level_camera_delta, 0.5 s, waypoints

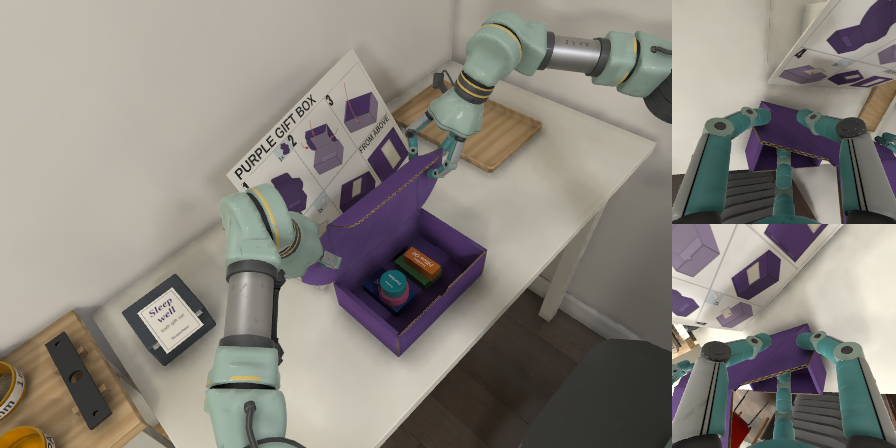R 92 616 650, -44 90 -6, 87 41 -26, 35, tips 0 -26 147, 22 13 146, -22 13 146. L -123 616 454, 10 90 43, -13 -42 90, 35, tips 0 26 147, 23 -13 146, -22 -13 146. Base. Camera 798, -10 76 64, 99 13 0

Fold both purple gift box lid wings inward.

R508502497475541500501t500500499i500500500m500500500 L501502493498462477501t500500500i500500500m500500500 B500500500
